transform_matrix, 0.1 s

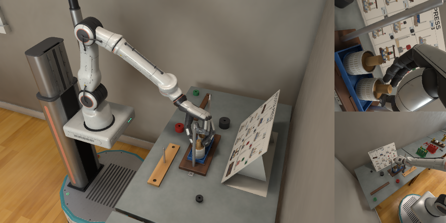R 643 -42 114, 19 -48 -86, 94 34 2, 28, tips 21 42 176, 34 91 178, 9 91 178, -14 58 94, -31 57 83. Base. Camera 914 -966 1055, -32 71 -62, 92 38 -4
matrix: -0.280 0.942 0.186 0.643 0.811 0.336 -0.478 -0.042 -0.513 0.017 -0.858 0.114; gripper: 0.028; thumb: 0.021 0.042 0.176; index: 0.034 0.091 0.178; middle: 0.009 0.091 0.178; ring: -0.014 0.058 0.094; little: -0.031 0.057 0.083
base: 0.000 0.000 0.000

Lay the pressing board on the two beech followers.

matrix: -0.280 0.942 0.187 0.640 0.813 0.336 -0.475 -0.038 -0.510 0.019 -0.860 0.133; gripper: 0.036; thumb: 0.021 0.038 0.176; index: 0.034 0.095 0.178; middle: 0.009 0.095 0.178; ring: -0.014 0.057 0.094; little: -0.030 0.057 0.083
